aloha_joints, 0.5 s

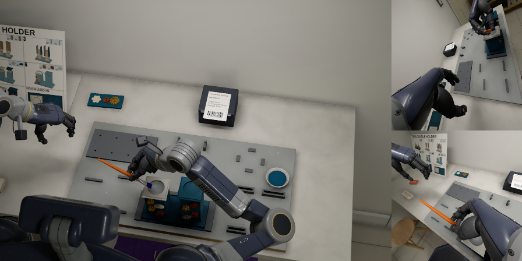R joints 38 76 -61 111 85 -81 71, 403 -3 205, -38 56 -74, 92 25 -29, 3, tips 16 37 124, 24 55 126, 6 54 125, -10 42 57, -20 38 53. L joints 56 78 -49 92 92 -96 -22, 483 241 221, 1 0 -100, -58 82 0, 60, tips 14 -9 124, 24 -84 125, 6 -84 125, -10 -40 66, -21 -39 60. Torso joints 487. Base. Camera -415 -357 1621, 57 12 -81, 18 -98 -2
[0.973, 1.360, -0.859, 1.599, 1.610, -1.675, -0.384, 0.63, 0.014, -0.009, 0.124, 0.024, -0.084, 0.125, 0.006, -0.084, 0.125, -0.010, -0.040, 0.066, -0.021, -0.039, 0.060, 0.671, 1.323, -1.072, 1.934, 1.490, -1.412, 1.235, 0.03, 0.016, 0.037, 0.124, 0.024, 0.055, 0.126, 0.006, 0.054, 0.125, -0.010, 0.042, 0.057, -0.020, 0.038, 0.053, 0.487, 0.000, 0.000, 0.000]

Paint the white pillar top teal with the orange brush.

[0.973, 1.360, -0.859, 1.598, 1.610, -1.675, -0.385, 0.62, 0.015, -0.009, 0.124, 0.024, -0.084, 0.125, 0.006, -0.084, 0.125, -0.010, -0.041, 0.065, -0.021, -0.039, 0.060, 0.761, 1.245, -1.084, 1.982, 1.488, -1.408, 1.160, 0.00, 0.021, 0.078, 0.100, 0.019, 0.034, 0.116, 0.005, 0.037, 0.114, -0.011, 0.042, 0.056, -0.019, 0.038, 0.054, 0.487, 0.000, 0.000, 0.000]
